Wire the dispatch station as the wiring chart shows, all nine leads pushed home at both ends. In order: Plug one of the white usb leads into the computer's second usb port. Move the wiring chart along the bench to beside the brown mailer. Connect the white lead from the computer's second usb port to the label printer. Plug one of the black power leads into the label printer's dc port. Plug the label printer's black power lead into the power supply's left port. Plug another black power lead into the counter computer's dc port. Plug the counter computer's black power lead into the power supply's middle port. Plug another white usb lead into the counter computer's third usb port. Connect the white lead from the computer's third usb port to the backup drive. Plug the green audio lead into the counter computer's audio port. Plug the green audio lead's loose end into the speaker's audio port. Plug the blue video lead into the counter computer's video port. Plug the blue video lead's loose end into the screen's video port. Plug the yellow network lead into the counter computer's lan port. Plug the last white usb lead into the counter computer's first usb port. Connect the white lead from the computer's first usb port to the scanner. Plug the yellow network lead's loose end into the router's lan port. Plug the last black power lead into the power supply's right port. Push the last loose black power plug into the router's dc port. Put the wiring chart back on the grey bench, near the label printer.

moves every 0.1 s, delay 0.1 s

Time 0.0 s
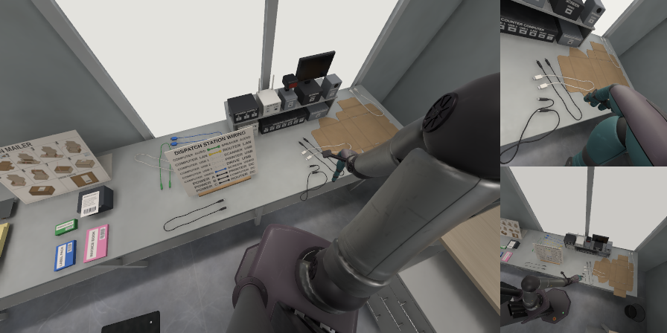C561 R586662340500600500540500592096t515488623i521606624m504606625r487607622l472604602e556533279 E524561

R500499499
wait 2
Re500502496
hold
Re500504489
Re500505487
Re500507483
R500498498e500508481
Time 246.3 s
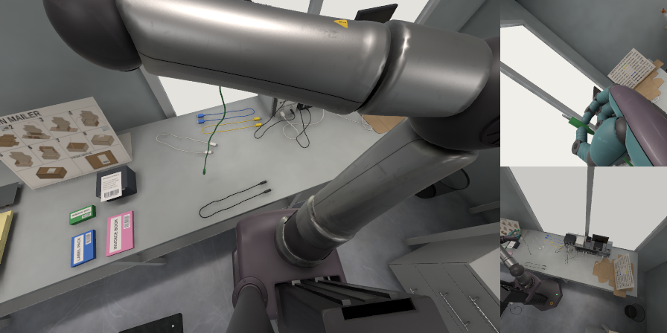C561 R490516351494501600600500506000t519535606i519555608m507545562r490543556l478542551e551529285 E494561

hold
hold
hold
hold
hold
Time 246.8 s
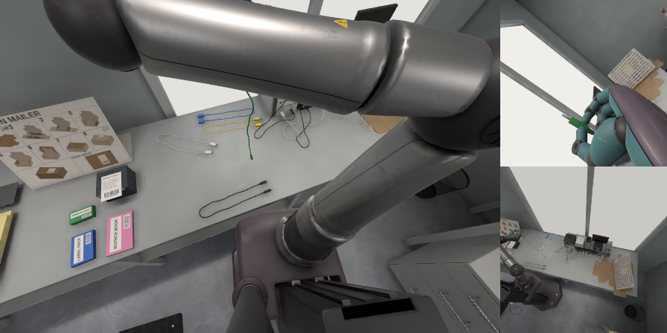C561 R490516351494501600600500506000t519535606i519555608m507545562r490543556l478542551e551529285 E494561

hold
hold
hold
hold
hold
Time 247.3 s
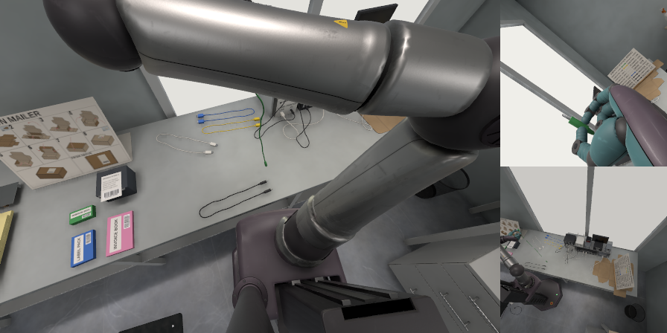C561 R490516351494501600600500506000t519535606i519555608m507545562r490543556l478542551e551529285 E494561

hold
hold
hold
hold
hold
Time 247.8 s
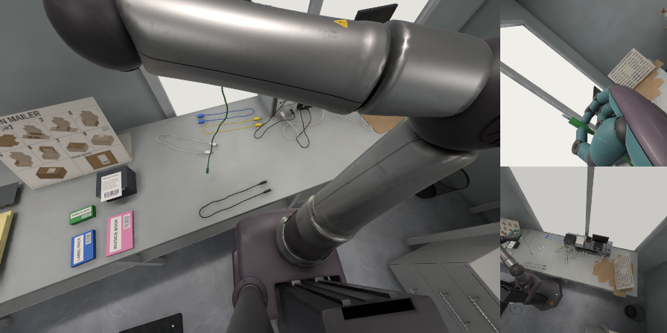C561 R490516351494501600600500506000t519535606i519555608m507545562r490543556l478542551e551529285 E494561

hold
hold
hold
hold
hold
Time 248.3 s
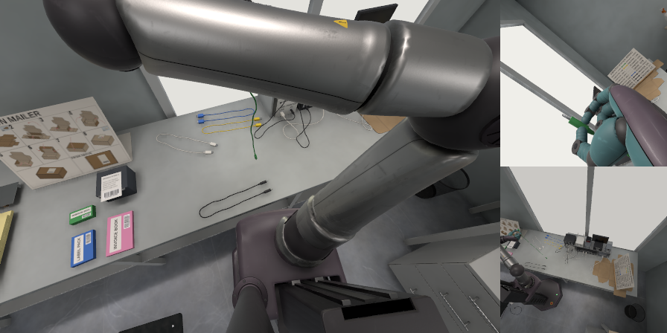C561 R490516351494501600600500506000t519535606i519555608m507545562r490543556l478542551e551529285 E494561

hold
hold
hold
Rt499506497
hold
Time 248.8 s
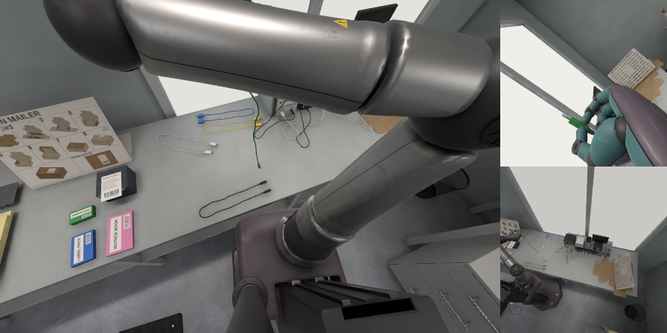C561 R490516351494501600600500506000t519535606i519555608m507545562r490543556l478542551e551529285 E494561

hold
hold
hold
hold
hold
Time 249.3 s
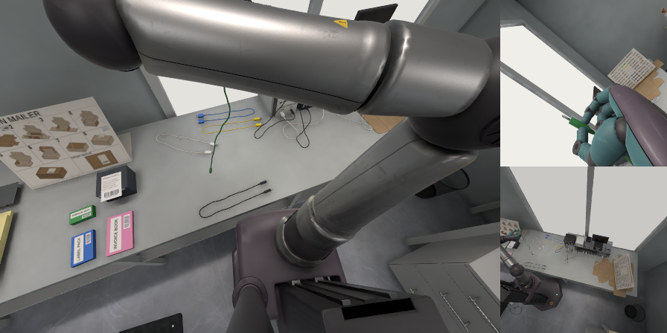C561 R490516351494501600600500506000t518536606i519556608m507545562r490543556l478542551e551529285 E494561

hold
hold
hold
hold
hold
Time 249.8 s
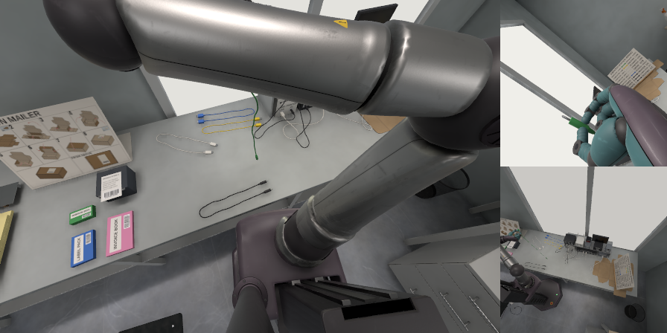C561 R490516351494501600600500506000t518536606i519555608m507545562r490543556l478542551e551529285 E494561

hold
hold
hold
hold
hold
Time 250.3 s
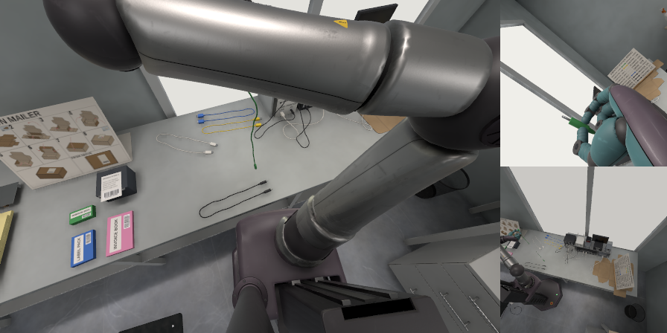C561 R490516351494501600600500506000t518536606i519555608m507545562r490543556l478542551e551529285 E494561

hold
hold
hold
hold
hold
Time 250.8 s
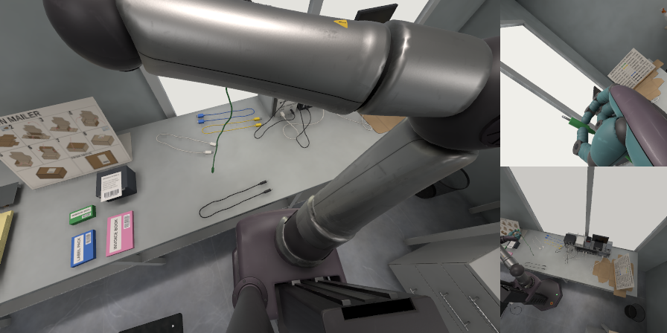C561 R490516351494501600600500506000t518536606i519555608m507545562r490543556l478542551e551529285 E494561

hold
hold
hold
hold
hold
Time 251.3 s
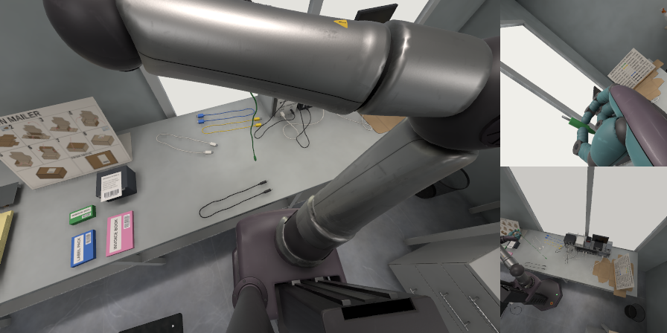C561 R490516351494501600600500506000t518536606i519555608m507545562r490543556l478542551e551529285 E494561

hold
hold
hold
hold
hold
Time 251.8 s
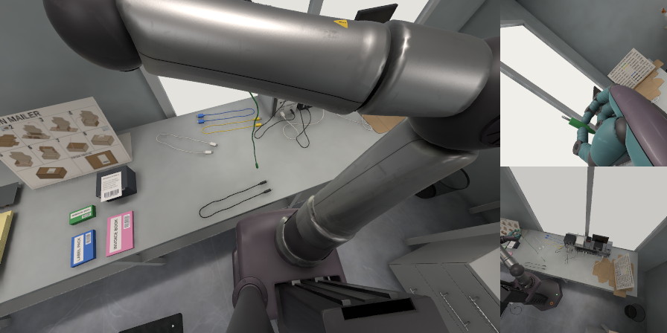C561 R490516351494501600600500506000t518536606i519555608m507545562r490543556l478542551e551529285 E494561

hold
hold
hold
hold
hold
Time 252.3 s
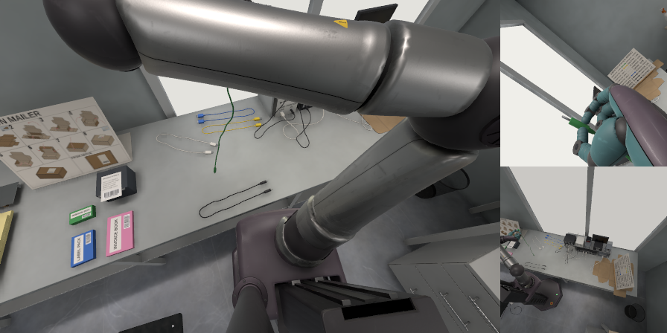C561 R490516351494501600600500506000t518536606i519555608m507545562r490543556l478542551e551529285 E494561

hold
hold
hold
hold
hold
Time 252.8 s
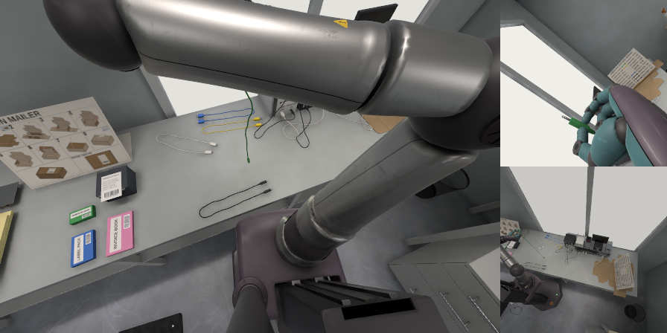C561 R490516351494501600600500506000t518536606i519556608m507545562r490543556l478542551e551529285 E494561

hold
hold
hold
hold
hold
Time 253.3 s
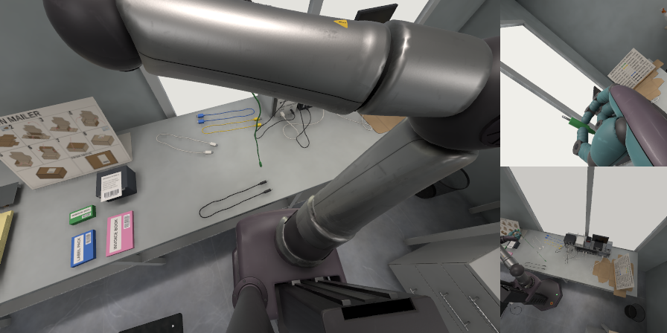C561 R490516351494501600600500506000t518536606i519556608m507545562r490543556l478542551e551529285 E494561

hold
hold
hold
hold
hold
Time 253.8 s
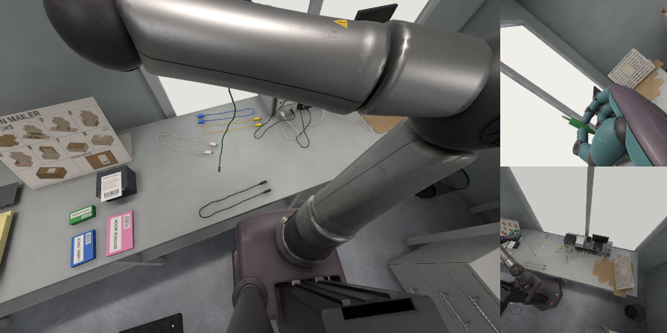C561 R490516351494501600600500506000t518536606i519556608m507545562r490543556l478542551e551529285 E494561

hold
hold
hold
hold
hold
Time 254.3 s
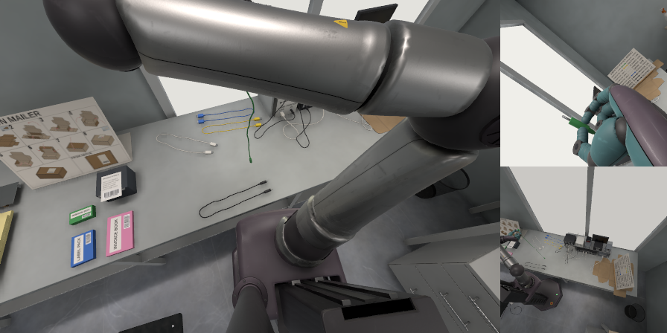C561 R490516351494501600600500506000t518536606i519556608m507545562r490543556l478542551e551529285 E494561

hold
hold
hold
hold
hold
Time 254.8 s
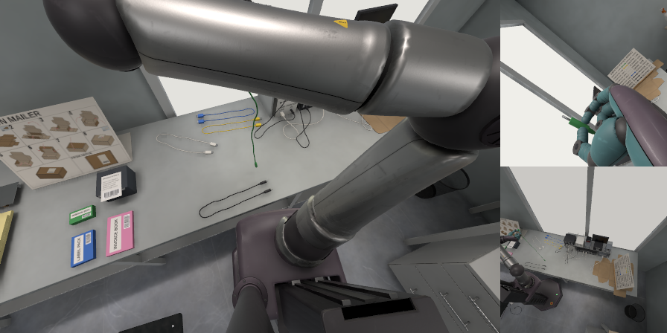C561 R490516351494501600600500506000t518536606i519556608m507545562r490543556l478542551e551529285 E494561

hold
hold
hold
hold
hold
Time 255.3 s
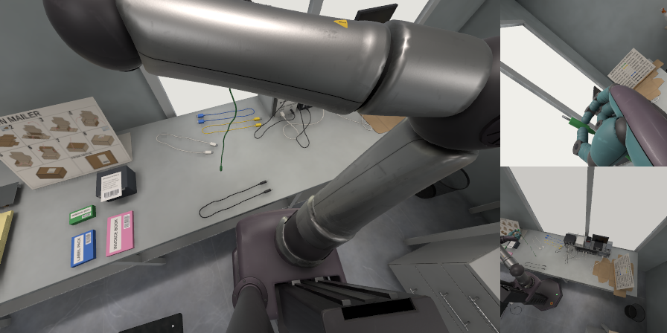C561 R490516351494501600600500506000t518536606i519556608m507545562r490543556l478542551e551529285 E494561

hold
hold
hold
hold
hold
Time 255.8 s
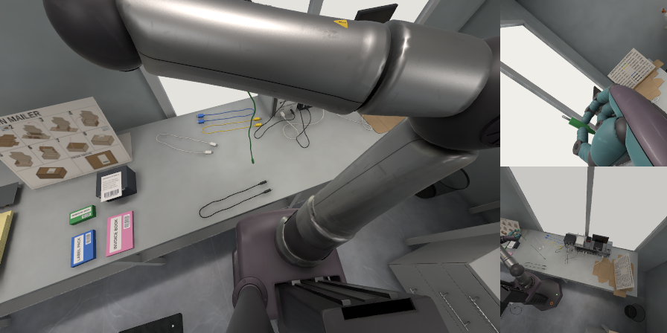C561 R490516351494501600600500506000t518536606i519556608m507545562r490543556l478542551e551529285 E494561

Rt501506497i501494497
hold
hold
hold
hold
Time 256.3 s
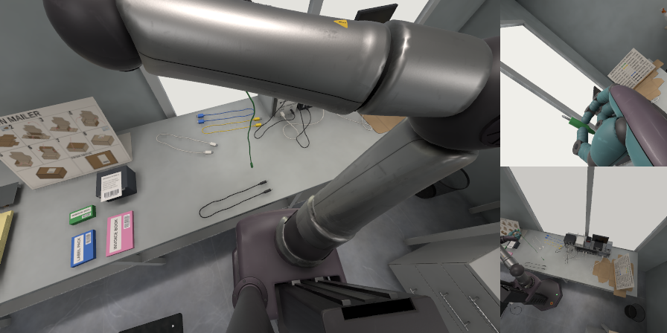C561 R490516351494501600600500506000t518536606i519556608m507545562r490543556l478542551e551529285 E494561

hold
hold
hold
hold
hold
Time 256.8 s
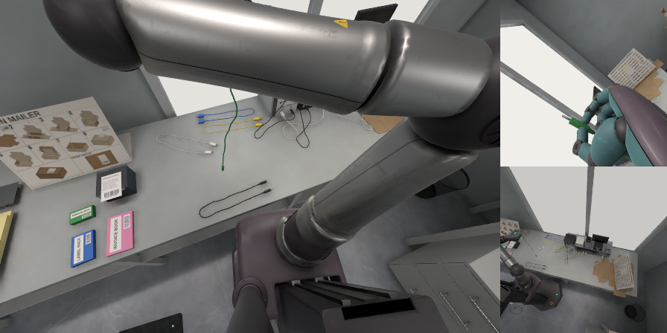C561 R490516351494501600600500506000t518536606i519556608m507545562r490543556l478542551e551529285 E494561

hold
hold
hold
hold
hold
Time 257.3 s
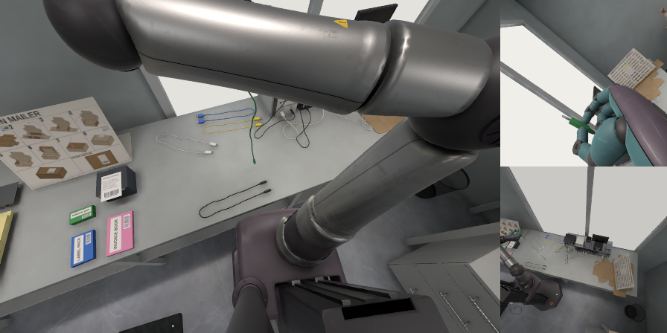C561 R490516351494501600600500506000t518536606i519556608m507545562r490543556l478542551e551529285 E494561

hold
hold
hold
hold
hold
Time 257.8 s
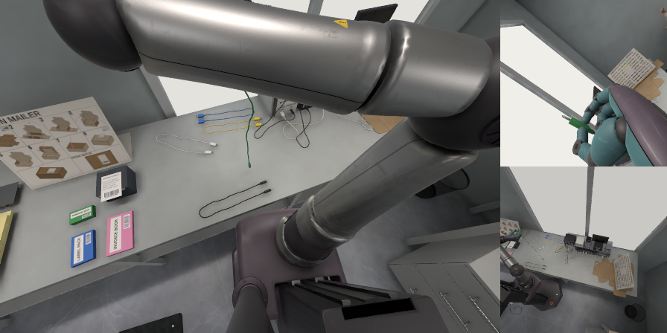C561 R490516351494501600600500506000t518536606i519556608m507545562r490543556l478542551e551529285 E494561

hold
hold
hold
hold
hold
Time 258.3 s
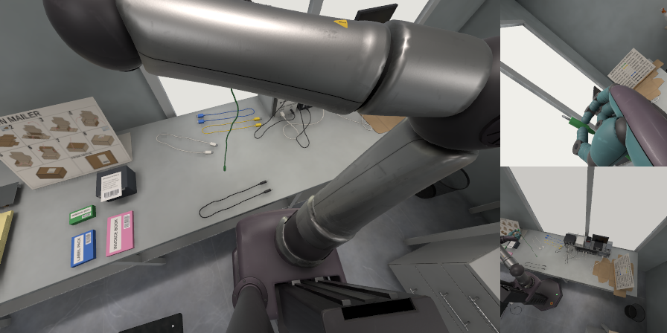C561 R490516351494501600600500506000t518536606i519556608m507545562r490543556l478542551e551529285 E494561

hold
hold
hold
hold
hold
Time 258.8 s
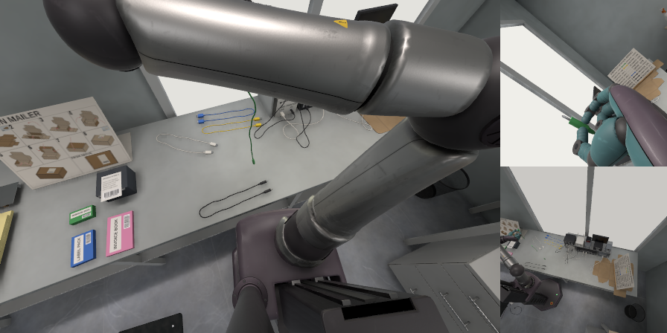C561 R490516351494501600600500506000t518536606i519556608m507545562r490543556l478542551e551529285 E494561

hold
hold
B499495500
B496484500
B492468500
